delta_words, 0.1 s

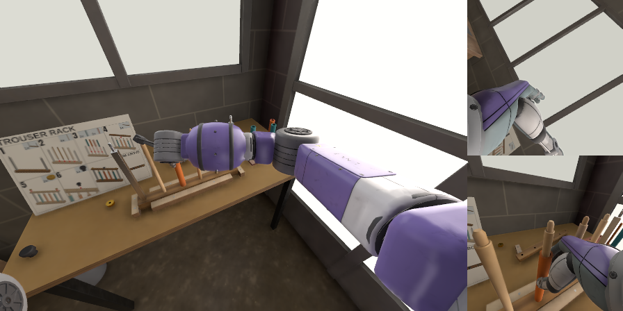R -211 389 425, -41 90 15, 31 -2 95, 17, tips 15 30 125, 24 63 126, 6 62 125, -10 43 57. L -406 -31 242, 24 -9 97, 97 0 -24, 96, tips 15 12 123, 21 -106 124, 4 -106 125, -13 -107 122. Base. Head -27 40. Camera 558, 0 65 76, 100 0 0

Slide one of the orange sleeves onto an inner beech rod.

R right 0 close 15t501506499i499495499m500497499r500500499 L right 0
